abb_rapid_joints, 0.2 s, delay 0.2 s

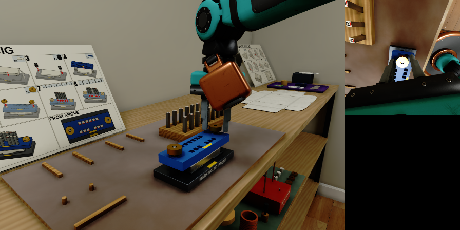R joints 22 -8 111 0 77 -134, 529 -191 84, 1 0 -100, -93 -36 -1, 35. Camera 288 272 258, 60 -75 -28, -79 -62 -1
MoveAbsJ [22.3,-8.4,111.1,0.1,76.9,-133.5], vmax, fine, tool0;
g_MoveTo 35.4;

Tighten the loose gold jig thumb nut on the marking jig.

MoveAbsJ [22.3,-8.4,111.1,0.2,77.0,-163.2], vmax, fine, tool0;
